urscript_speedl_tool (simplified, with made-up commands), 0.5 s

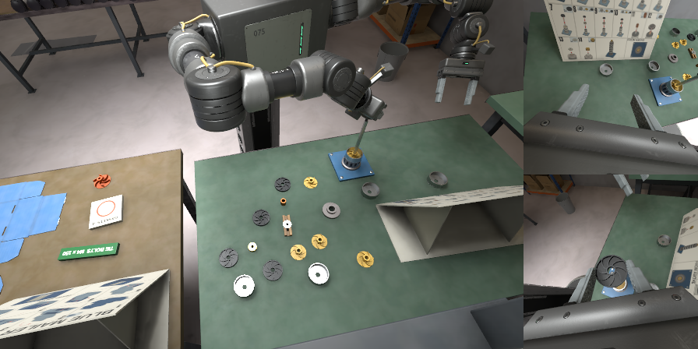R 288 521 594, 54 71 46, 65 0 -76, 54. L 588 575 686, -13 71 -69, -98 0 19, 76. Base. Camera 790, -4 81 58, 100 5 0

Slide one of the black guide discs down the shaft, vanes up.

right: speedl(in_tool([-0.003, -0.002, 0.007, 0.00, 0.00, 0.00]), a=5)
right: rq_move(152)
left: speedl(in_tool([0.000, 0.000, 0.000, 0.00, 0.00, 0.00]), a=5)
left: rq_move(79)
set_base([0.000, 0.000, 0.000])
